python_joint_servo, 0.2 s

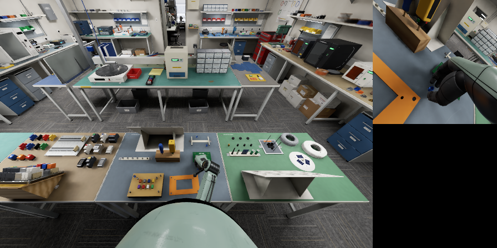R joints 22 0 96 24 -67 -41, 545 -93 28, 0 0 -100, 96 26 0, 22, tips 20 35 149, 31 76 150, 8 76 150, -14 48 80. Torso joints 750. Base. Head 0 45. Camera 111 0 933, 71 0 -71, 0 -100 0
arm.servo_j([0.391, -0.002, 1.682, 0.412, -1.174, -0.718])
arm.gripper.move(0.022)
arm.move_thumb(0.020, 0.035, 0.149)
arm.move_index(0.031, 0.076, 0.150)
arm.move_middle(0.008, 0.076, 0.150)
arm.move_ring(-0.014, 0.048, 0.080)
torso.move(0.750)
base.move(0.000, 0.000, 0.000)
head.move(0.001, 0.785)

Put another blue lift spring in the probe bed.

arm.servo_j([0.390, -0.004, 1.662, 0.417, -1.152, -0.728])
arm.gripper.move(0.014)
arm.move_thumb(0.019, 0.039, 0.149)
arm.move_index(0.031, 0.071, 0.150)
arm.move_middle(0.008, 0.070, 0.150)
arm.move_ring(-0.014, 0.049, 0.080)
head.move(0.001, 0.787)
